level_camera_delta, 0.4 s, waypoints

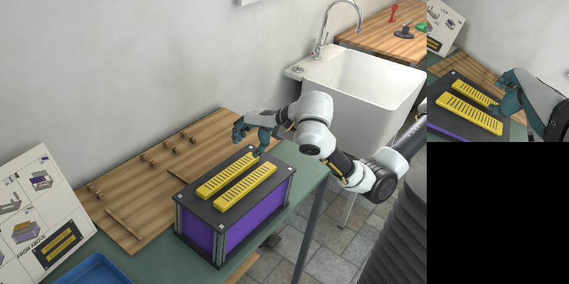R 109 585 774, -21 97 14, -74 -25 63, 47, tips 15 16 125, 21 78 126, 4 77 125, -13 78 122, -28 79 109. Base. Camera 1742, 2 60 80, 100 -4 0

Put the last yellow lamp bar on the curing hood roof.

done
